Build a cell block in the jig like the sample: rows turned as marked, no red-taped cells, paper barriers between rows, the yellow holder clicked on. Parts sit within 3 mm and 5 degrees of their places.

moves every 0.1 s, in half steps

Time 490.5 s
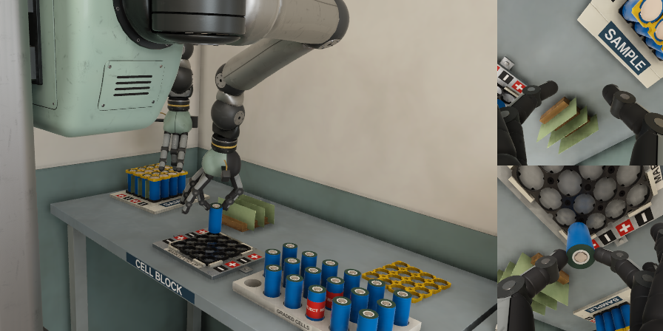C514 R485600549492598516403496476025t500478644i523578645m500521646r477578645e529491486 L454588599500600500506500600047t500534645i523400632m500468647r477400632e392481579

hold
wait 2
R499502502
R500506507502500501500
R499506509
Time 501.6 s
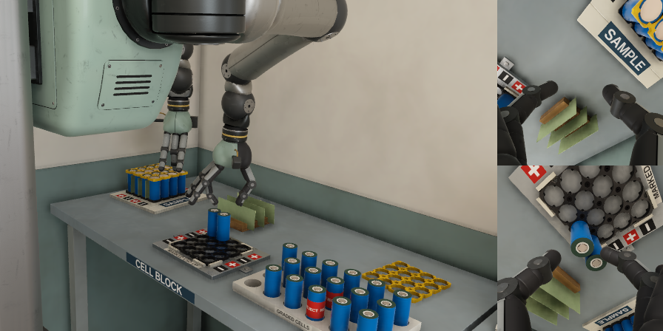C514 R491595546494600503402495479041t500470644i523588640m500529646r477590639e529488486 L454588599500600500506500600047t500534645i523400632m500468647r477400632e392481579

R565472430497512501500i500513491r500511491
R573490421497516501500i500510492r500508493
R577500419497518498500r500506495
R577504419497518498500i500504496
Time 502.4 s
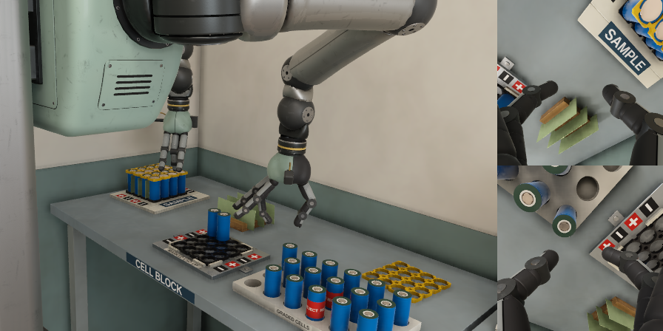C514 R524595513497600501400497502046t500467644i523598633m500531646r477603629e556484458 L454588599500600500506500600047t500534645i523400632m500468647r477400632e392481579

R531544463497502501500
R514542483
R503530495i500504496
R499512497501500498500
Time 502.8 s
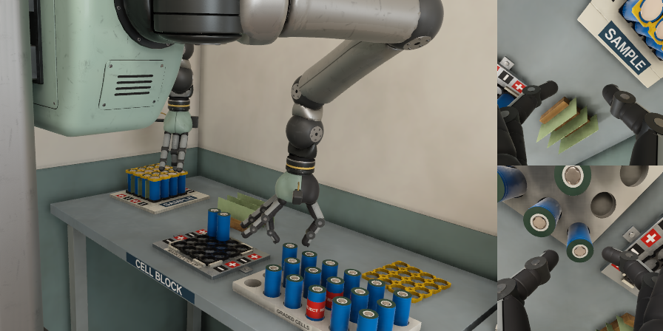C514 R527603510496600500400496503046t500467644i523598633m500531646r477603629e558489455 L454588599500600500506500600047t500534645i523400632m500468647r477400632e392481579

hold
R499498497i500506494
hold
hold
Ri500504496
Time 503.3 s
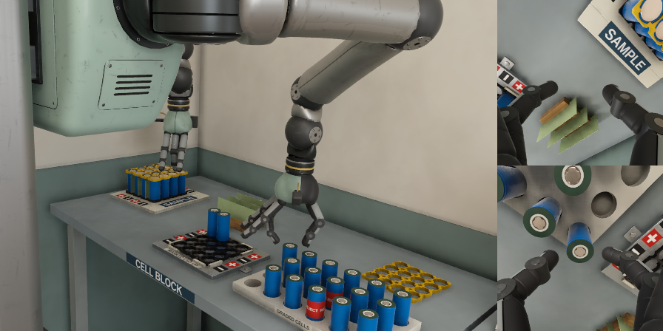C514 R527603510497600500400497503046t500467644i523599632m500531646r477603629e558490455 L454588599500600500506500600047t500534645i523400632m500468647r477400632e392481579

R498500499
hold
hold
hold
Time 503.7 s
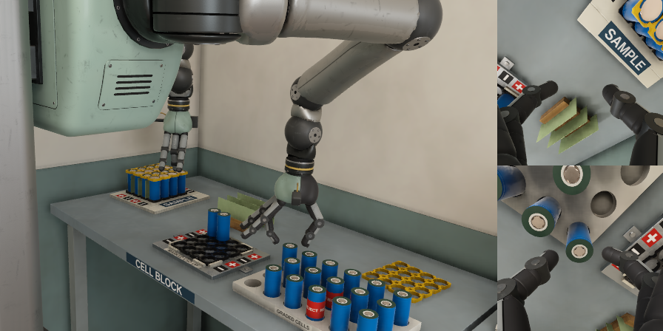C514 R527603510497600500400497503046t500467644i523598633m500531646r477603629e558490455 L454588599500600500506500600047t500534645i523400632m500468647r477400632e392481579

R498508499t500503500i500504496m500497500
R497516498t500504500m500496500
R498514496
R499508497t500504500m500496500
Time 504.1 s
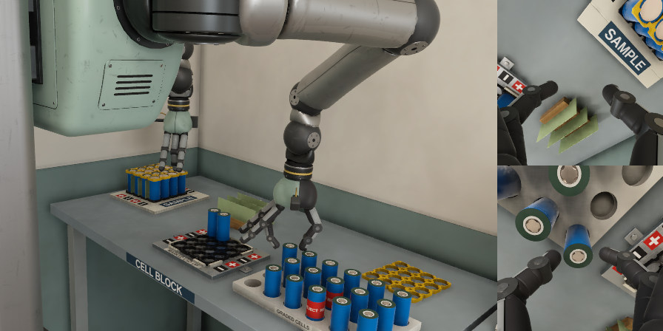C514 R526606510497600500400497503039t500471644i523598633m500528646r477603629e558491456 L454588599500600500506500600047t500534645i523400632m500468647r477400632e392481579

Rt500504500m500496500
Rt500504500m500496500
Rt500504500m500496500
Rt500504500m500496500
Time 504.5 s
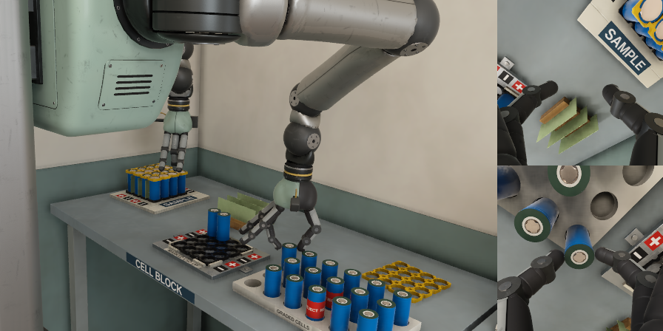C514 R526606510497600500400497503030t500475644i523598633m500523646r477603629e558492456 L454588599500600500506500600047t500534645i523400632m500468647r477400632e392481579

Rt500504500m500496500
Rt500499500m500500501
Rt500509497i500503497m500486495r500498501
Rt500518493i500499500m500472487r500496504
R499496497t500526489i500497502m500463480r500494505
R501490498i500496503m500465482r500494505
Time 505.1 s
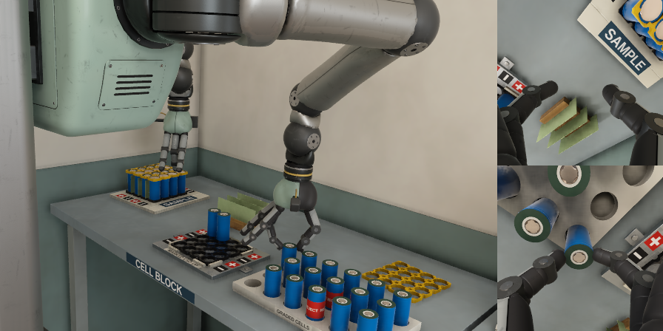C514 R526606510497600500400497503026t500476644i523594636m500520645r477599632e558492456 L454588599500600500506500600047t500534645i523400632m500468647r477400632e392481579

R501468498i500497502r500494505
R499440497i500498501m500465482r500494505
R499414497r500493505e507444485
R494402501502496501500e502436487
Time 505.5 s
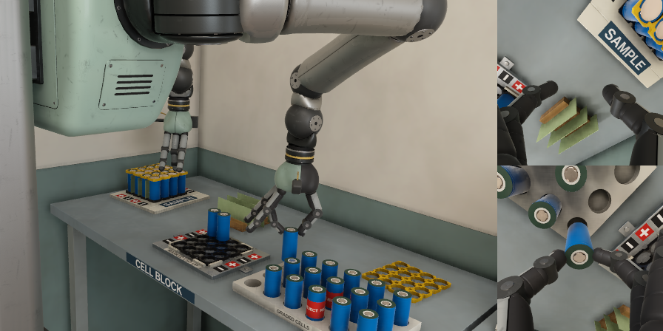C514 R526595510497600501400497503025t500477644i523586642m500520645r477592638e559484453 L454588599500600500506500600047t500534645i523400632m500468647r477400632e392481579

R474414521506492502500
R451438539511486502500i500504498r500497502
R432466556512482503500
R423490564513482502500
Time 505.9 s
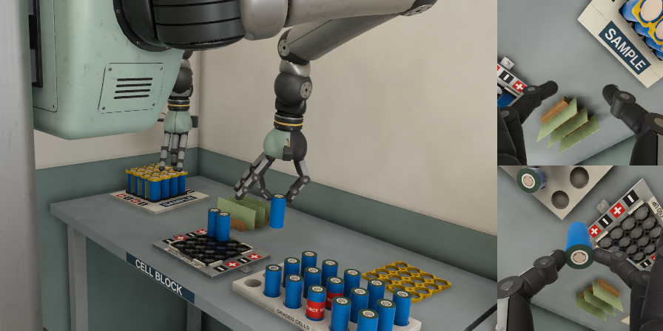C514 R517581518495600507400495493025t500477644i523587641m500520645r477588641e556477456 L454588599500600500506500600047t500534645i523400632m500468647r477400632e392482579

R419500569513482502500e462510561
R420504568513482502500e458510561
R432526556511486502500i500499501e459528557
R449552546509490501500e465542546
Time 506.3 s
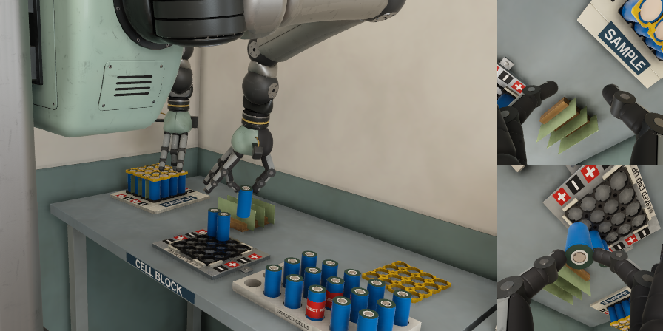C514 R500584533492599515402496480025t500477644i523589640m500520645r477587641e547481470 L454588599500600500506500600047t500534645i523400632m500468647r477400632e392481579

R474566529506494502500e475550531
R491568513i500500499e484548521
R499558504
R499542502
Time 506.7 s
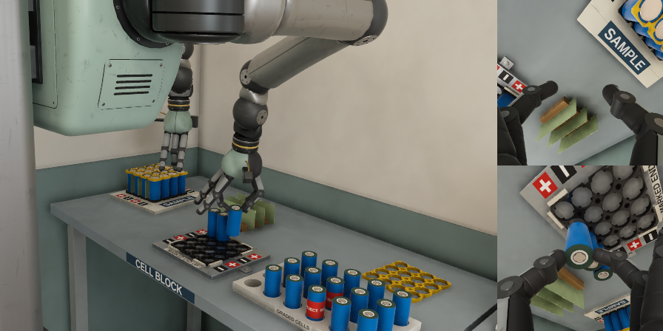C514 R496598538491598517403495477025t500477644i523585642m500520645r477587641e543490475 L455588599500600500506500600047t500534645i523400632m500468647r477400632e392481579

R498522499
hold
hold
hold
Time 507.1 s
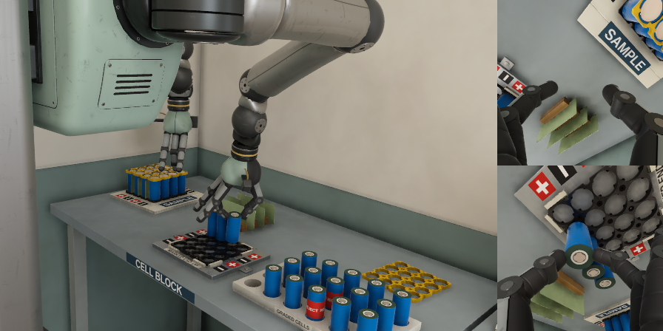C514 R496601539491598517403495477025t500477644i523584643m500520645r477587641e542492476 L454588599500600500506500600047t500534645i523400632m500468647r477400632e392481579

hold
hold
hold
R501496496
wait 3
R499504504501500498500
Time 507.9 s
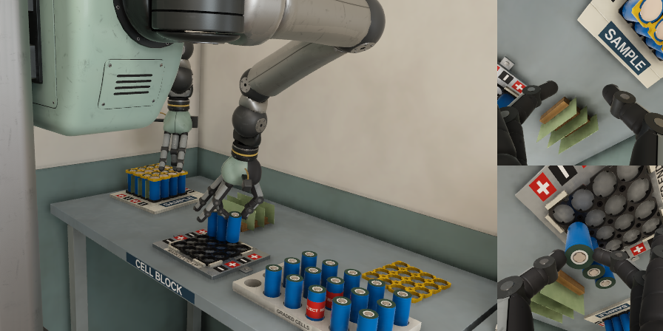C514 R496601539491598517403496477025t500477644i523584643m500520645r477587641e542492475 L454588599500600500506500600047t500534645i523400632m500468647r477400632e392481579

R496510509502502497500
R496510507
R497506501501500498500
R502502494
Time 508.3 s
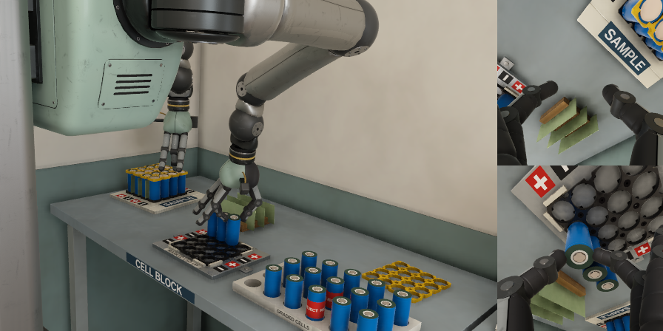C514 R495603541493598518403497477025t500477644i523584643m500520645r477587641e540494477 L454588599500600500506500600047t500534645i523400632m500468647r477400632e392481579

R503500492
R502500497496500499500
R501500503487500498500
R498500511481498497500
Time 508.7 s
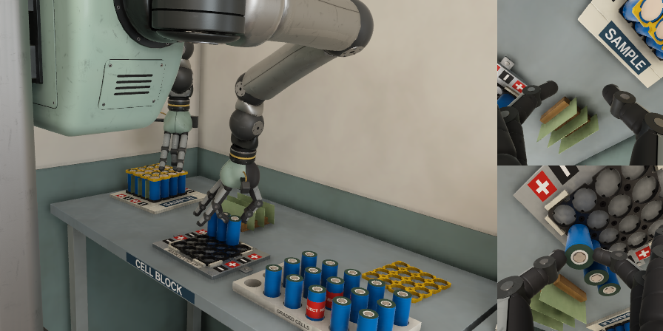C514 R496604541494599511403496477025t500477644i523584643m500520645r477587641e538494479 L454588599500600500506500600047t500534645i523400632m500468647r477400632e392481579

R497502515479498496500
R498502511486500496500
hold
R502496494500500500500
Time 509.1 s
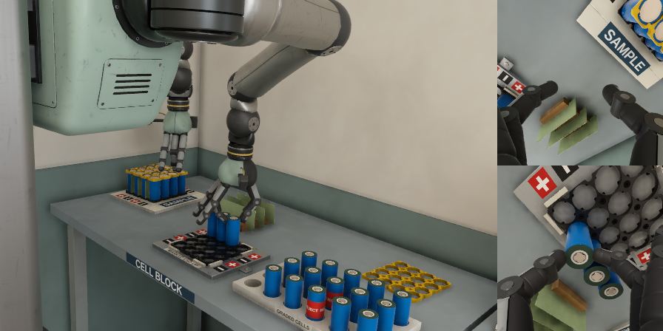C514 R495605543496600503403496477025t500477644i523584643m500520645r477587641e531495485 L454588599500600500506500600047t500534645i523400632m500468647r477400632e392481579

hold
R501498496t500519493i500504498m500473489
Rt500507498i500501499m500490497
R497498498t500499500i500499500m500500501
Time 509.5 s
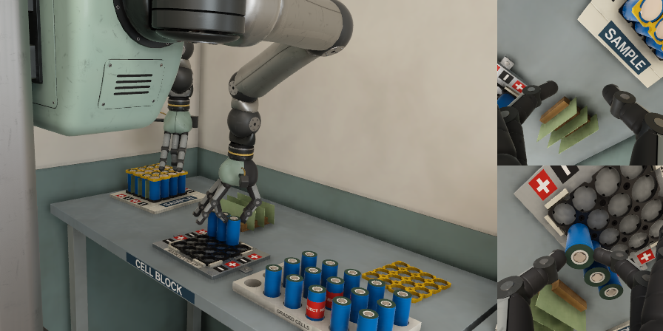C514 R495604543495600503403496477027t500477644i523585643m500521646r477587641e531495484 L454588599500600500506500600047t500534645i523400632m500468647r477400632e392481579

Ri500499501m500500499
R498496496t500499500m500500499
R501492496t500499500m500500499
R501482496t500497500i500502499m500503500r500503498
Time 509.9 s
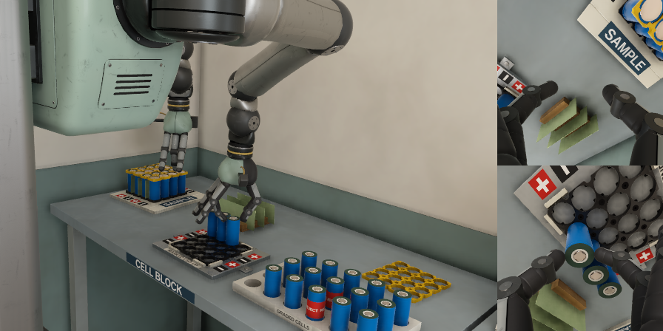C514 R495604542496600503403496477030t500475644i523584643m500523646r477587641e531494484 L454588599500600500506500600047t500534645i523400632m500468647r477400632e392481579

R500462493t500492500i500508495m500508500r500507495
R503444485500502500500i500512491m500508501r500508494
R514446457500506500500i500509494r500508494
R526460424499508502500i500511491r500509493e557464453
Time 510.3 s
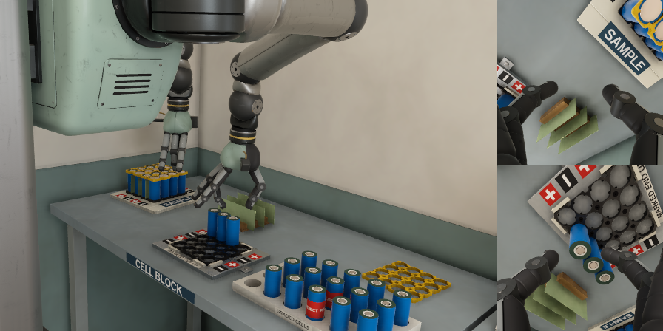C514 R497593536496600503402496480045t500468644i523593637m500530646r477595635e536488481 L454588599500600500506500600047t500534645i523400632m500468647r477400632e392481579

R533480402497512501500r500508494e563478443
R535494394497514501500i500506495m500501500e563496436
R534502396497514501500i500504496e560498434
R533502398496516499500r500502498
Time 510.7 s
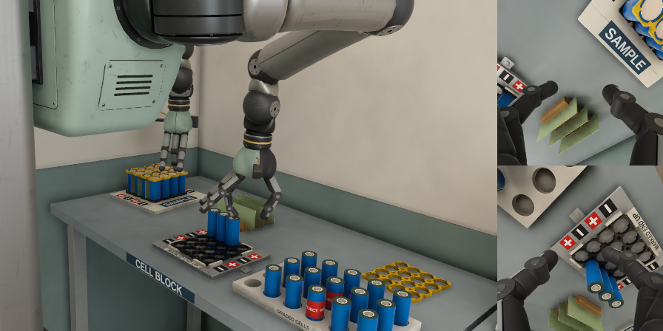C514 R504592517496600502401496489046t500467644i523601631m500531646r477601631e550485466 L455588599500600500506500600047t500534645i523400632m500468647r477400632e392481579

R533502398496516499500
R534502396498514499500
R534502396498512499500r500503497
R532506399497510501500e537498421
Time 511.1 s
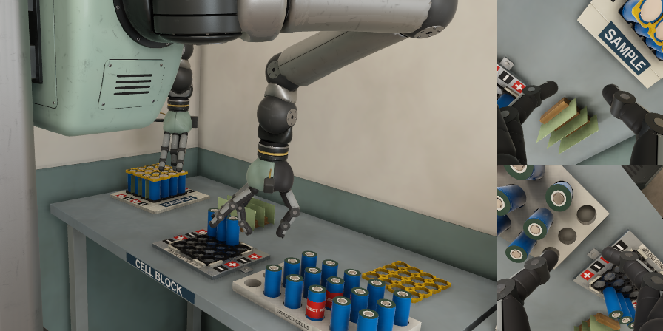C514 R512593492497600501400497501047t500467644i523602629m500531646r477601631e561485449 L454588599500600500506500600047t500534645i523400632m500468647r477400632e392481579

R526524419497506501500
R518540443
R509544468
R505538489
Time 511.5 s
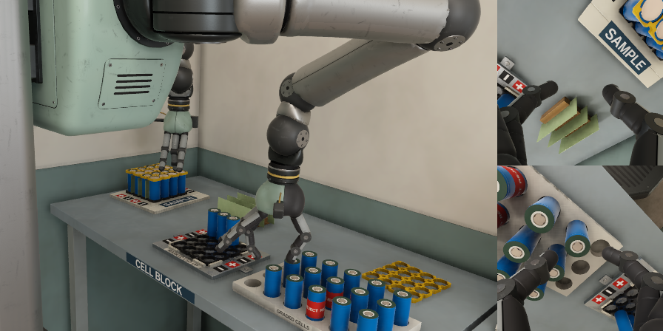C514 R516601481496600500400496503047t500467644i523602629m500531646r477601631e565489439 L455588599500600500506500600047t500534645i523400632m500468647r477400632e392481579

R499522497
hold
hold
hold
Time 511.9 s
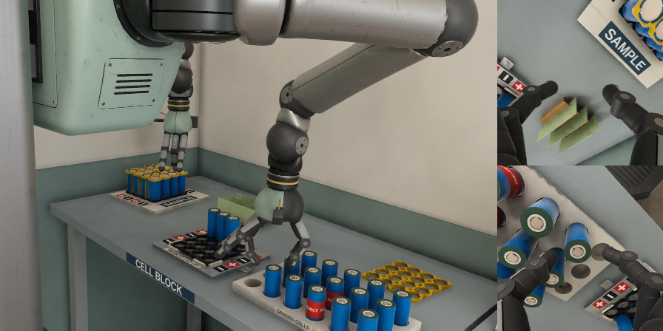C514 R516603481496600500400496503047t500467644i523602629m500531646r477601631e565491439 L454588599500600500506500600047t500534645i523400632m500468647r477400632e392481579

R501508498t500501500m500499500r500502498
R503518499t500504500m500495500
R501516498
R499508497m500495500
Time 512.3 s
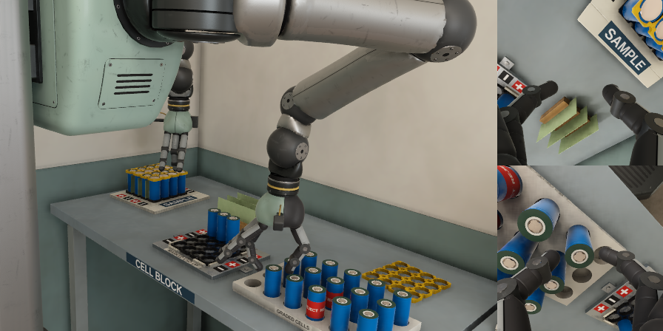C514 R516606481496600500400496502040t500470644i523602629m500527646r477600632e565493439 L454588599500600500506500600047t500534645i523400632m500468647r477400632e392481579

R499504497t500504500m500495500
Rm500495500
Rt500504500m500495500
Rt500504500m500495500
Rm500495500
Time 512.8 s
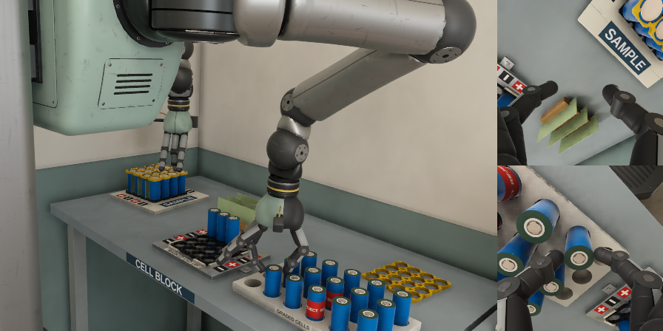C514 R516607481496600500400496503030t500474644i523602629m500522647r477600632e565494439 L454588599500600500506500600047t500534645i523400632m500468647r477400632e392481579

Rt500504501m500501500
Rt500507498i500499502m500487495r500501499
Rt500515495i500496503m500475489r500498501
R499496497t500521491i500494505m500465483r500495504
R498490499t500522491i500494505r500494504
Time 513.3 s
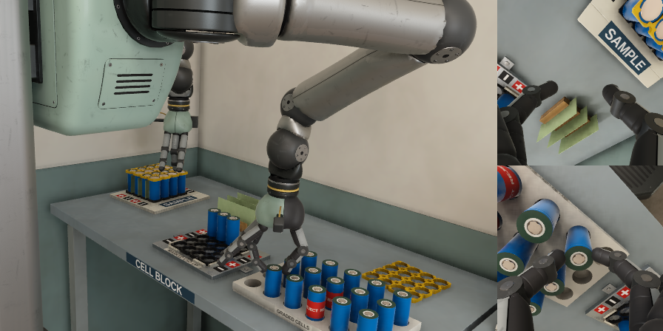C514 R517607481496600500400496503025t500476644i523599632m500519646r477595635e565493439 L454588599500600500506500600047t500534645i523400632m500468647r477400632e392481579

R498468499t500523491i500494505m500466483r500496503
R499442497t500524490i500494505m500465482r500497502
R499416497i500493505e502440489
R497402505t500525489i500493504m500464480e498430492
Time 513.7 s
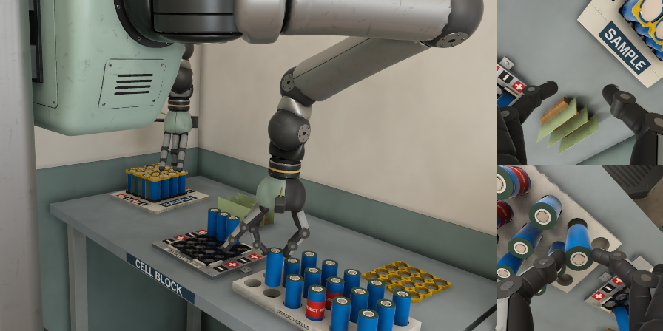C514 R517595481496600500400496502025t500476644i523592638m500519646r477588641e565485437 L454588599500600500506500600047t500534645i523400632m500468647r477400632e392481579

R489414531504496501500i500493504m500464481r500501499e494442506
R481436559507490500500i500493504
R474466584510486499500i500493504
R471490596512484500500i500493504
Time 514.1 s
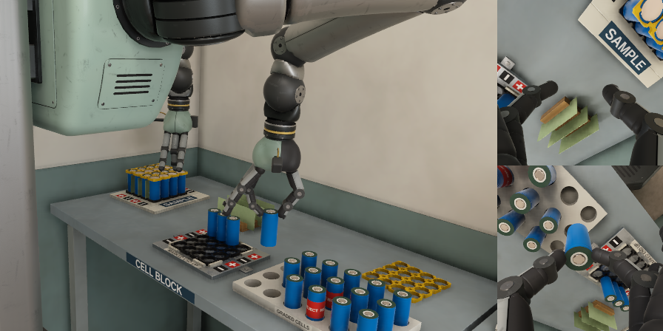C514 R513581493496600505400497496025t500477644i523584642m500519646r477584643e563476443 L454588599500600500506500600047t500534645i523400632m500468647r477400632e392481579

R471498600512484500500
R472500599513484502500e470508561
R470500597513484502500e465504561
R471502596512486500500
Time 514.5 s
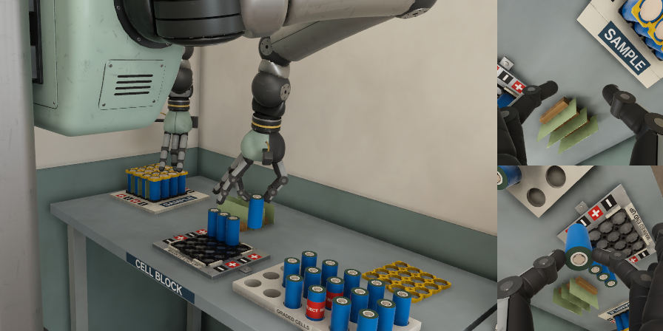C514 R506581516494599513401497483025t500477644i523579645m500519646r477584643e556478458 L454588599500600500506500600047t500534645i523400632m500468647r477400632e392481579

R477526583510490499500
R482552565507494500500
R490568537
R497570515
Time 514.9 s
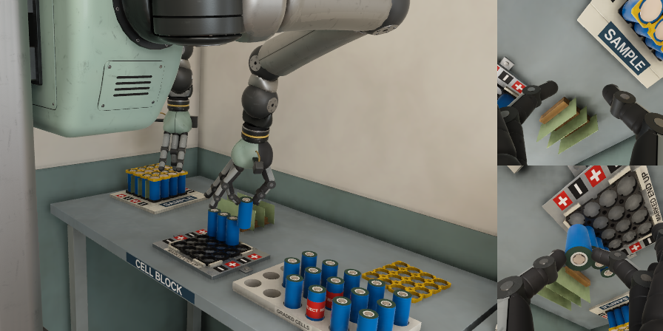C514 R502591532493598517403497478025t500477644i523579645m500519646r477584643e549486468 L454588599500600500506500600047t500534645i523400632m500468647r477400632e392481579

R501560503
R498542499
R498520499
hold
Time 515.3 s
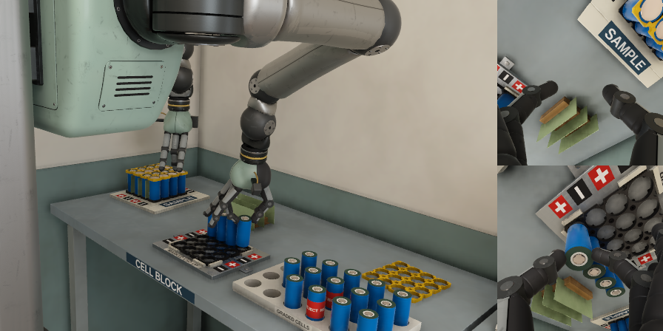C514 R502601533493598517403497478025t500477644i523579645m500519646r477584643e547493470 L454588599500600500506500600047t500534645i523400632m500468647r477400632e392481579

hold
hold
R499504497502500501500e499502502
R499508502e494506506
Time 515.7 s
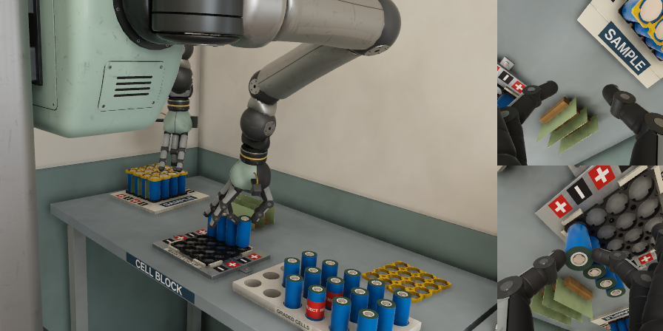C514 R502602533493598518403497478025t500477644i523579645m500519646r477584643e547493470 L454588599500600500506500600047t500534645i523400632m500468647r477400632e392482579

R497508501e494508506
R498506499e495504504
R502504494
R502498494
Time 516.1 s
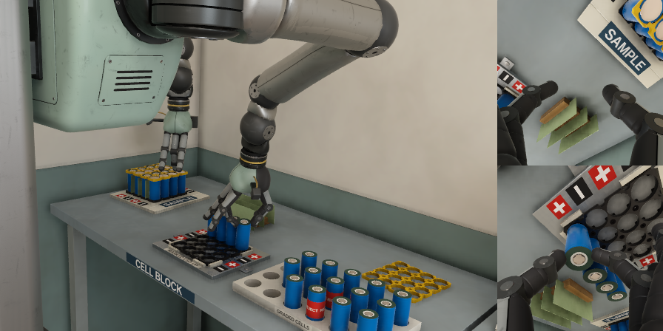C514 R502603534493598518403497478025t500477644i523579645m500519646r477584643e547494471 L454588599500600500506500600047t500534645i523400632m500468647r477400632e392480579

R501500496496500499500
R501498503488500500500
R498500511481498497500
R497502515478498497500
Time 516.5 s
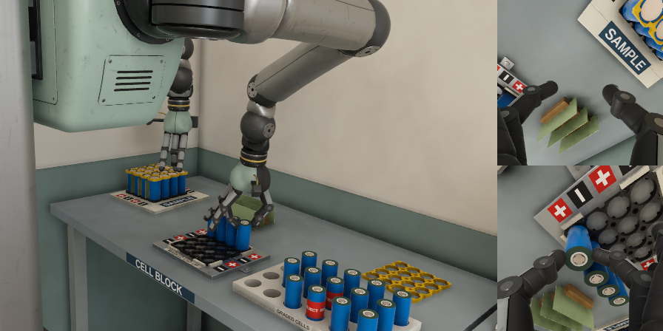C514 R502604534494599509403496478025t500477644i523579645m500519646r477584643e543494475 L454588599500600500506500600047t500534645i523400632m500468647r477400632e392481579

R498500511485500497500
hold
hold
hold
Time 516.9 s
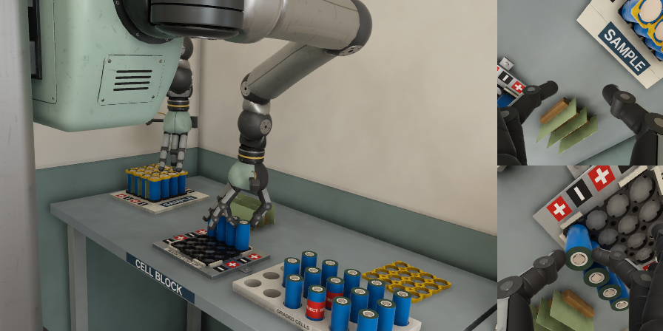C514 R501604536495600503403495478025t500477644i523579645m500519646r477584643e538494479 L454588599500600500506500600047t500534645i523400632m500468647r477400632e392480579

R501498496
hold
hold
R498498499
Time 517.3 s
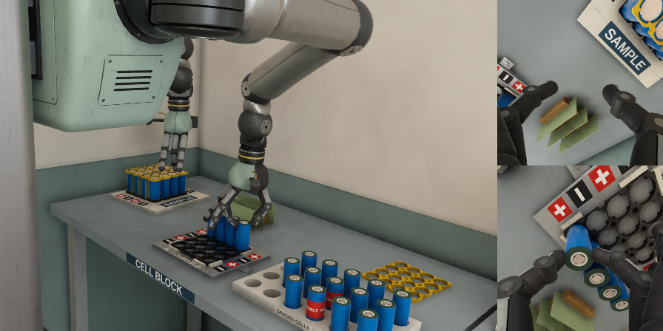C514 R501604536495600503403495478025t500477644i523579645m500519646r477584643e538494479 L454588599500600500506500600047t500534645i523400632m500468647r477400632e392480579

hold
hold
hold
R498500496t500513496m500480493r500503499
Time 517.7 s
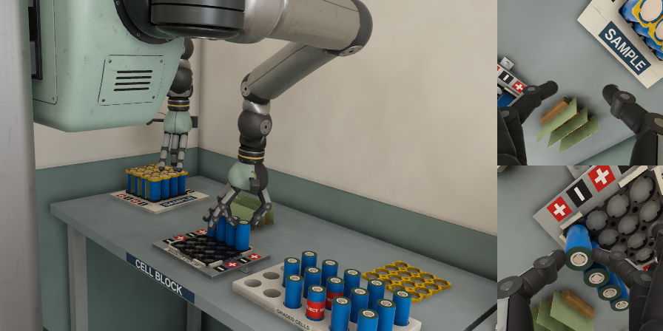C514 R501605536495600503403496478025t500477644i523579645m500519646r477584643e538494479 L454588599500600500506500600047t500534645i523400632m500468647r477400632e392480579

Rt500500499m500499500r500501500
R498498496t500499500m500501500
R498498496t500499500r500498501
R498492496r500499500
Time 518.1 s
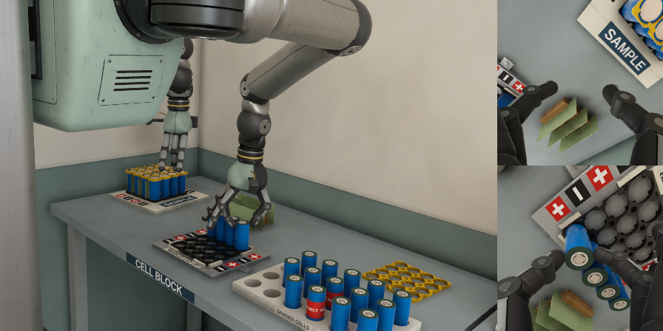C514 R501604536495600503403496478029t500475644i523579645m500522646r477584643e538494479 L454588599500600500506500600047t500534645i523400632m500468647r477400632e392480579

R501484496t500499500i500502499m500500499r500501500
R502464494t500495500i500506497m500506500r500505497
R506446487t500491500i500513492m500510500r500511493
R520446463500502500500i500514492r500511492
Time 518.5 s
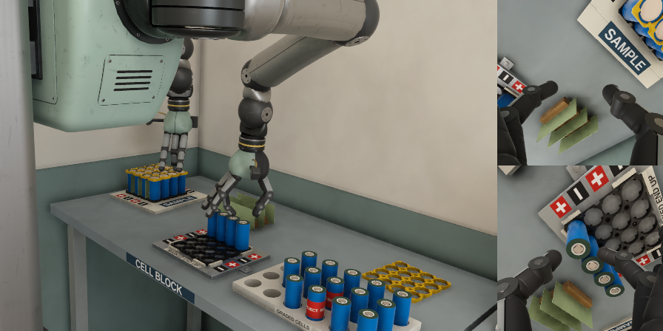C514 R501598535495600503403496478037t500471644i523584642m500526646r477588640e540490477 L454588599500600500506500600047t500534645i523400632m500468647r477400632e392480579

R535458432500506500500t500496500i500513491r500509493
R546478415499506502500i500511491r500508494
R550492408499506502500t500500501i500505496r500508494e555486431
R552500405498508499500i500509493e552488427
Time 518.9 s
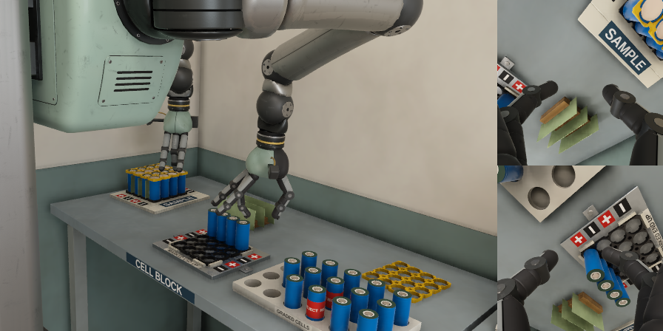C514 R512592515495600503402496483046t500467645i523597634m500531646r477601631e553485463 L455588599500600500506500600047t500534645i523400632m500468647r477400632e392481579

R548500407498510499500e546494425
R549500410497508501500i500504496e541498422
R550502408497508501500i500502498r500502498e537498417
R550502404498510499500i500502498e534498410
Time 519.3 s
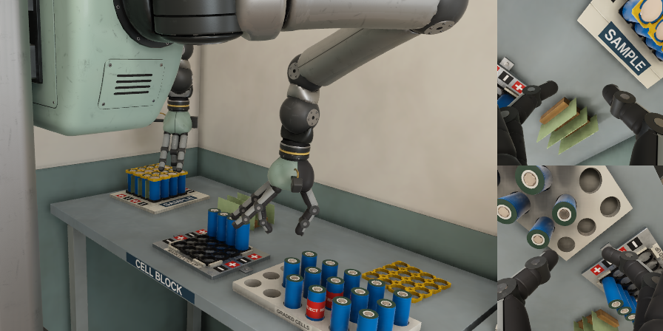C514 R523593496495600502401496490046t500467645i523600631m500531646r477601631e563483444 L454588599500600500506500600047t500534645i523400632m500468647r477400632e392481579

R551498407498510499500i500502498e528496409
R552500405498508499500i500504497r500503497e523496405
R550502408498508499500e518500402
R550502408498508499500i500502498e513516389
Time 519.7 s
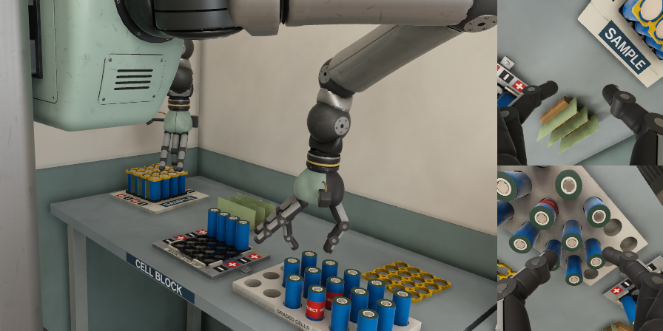C514 R535593475496600502400496497046t500467645i523602629m500531646r477601631e568482422 L455588599500600500506500600047t500534645i523400632m500468647r477400632e392480579

R548502407498508499500e504522383
R548500407498508499500e495516387
R550500408498506499500e488520387
R550502408498504499500
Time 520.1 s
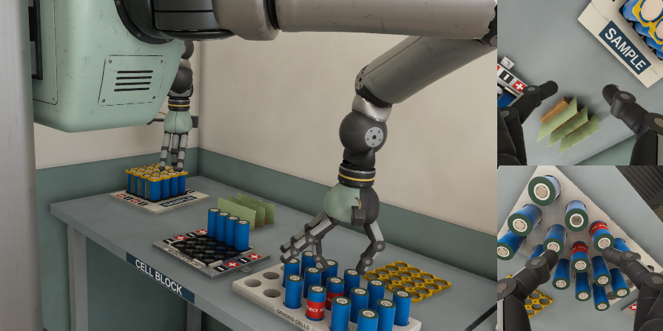C514 R546593455496600501400496502046t500467645i523603629m500531646r477601631e567487395 L455588599500600500506500600047t500534645i523400632m500468647r477400632e392480579

R546508415
R537524431
R524540451
R514542475e494522491
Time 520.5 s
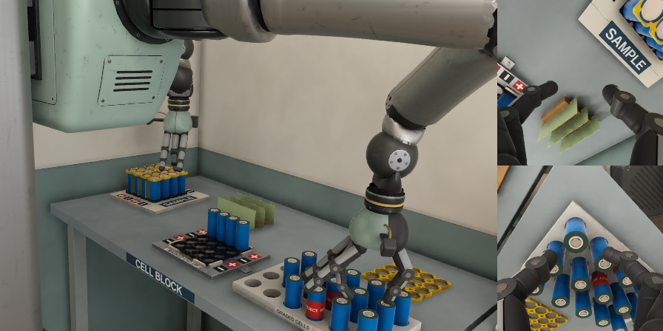C514 R553600442496600501400496502046t500467645i523602629m500531646r477601631e562490378 L455588599500600500506500600047t500534645i523400632m500468647r477400632e392481579

R503536492
R498520499
R498504499
hold
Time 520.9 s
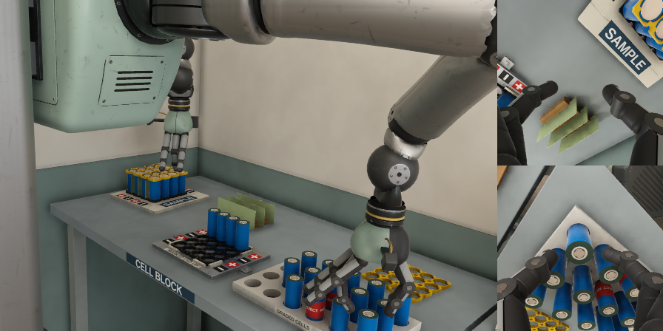C514 R554604442497600501400497502046t500467645i523602629m500531646r477601631e562492378 L455588599500600500506500600047t500534645i523400632m500468647r477400632e392481579

hold
hold
hold
R499498502
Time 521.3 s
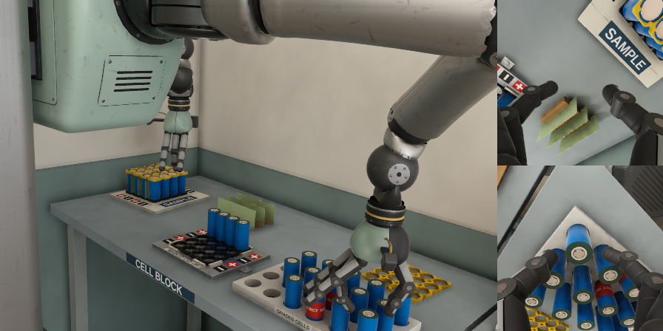C514 R554604442497600501400497502046t500467645i523602629m500531646r477601631e562492378 L455588599500600500506500600047t500534645i523400632m500468647r477400632e392481579

R498498503
hold
hold
hold
R498508499t500504500m500497501r500502498 L498494489496500495500
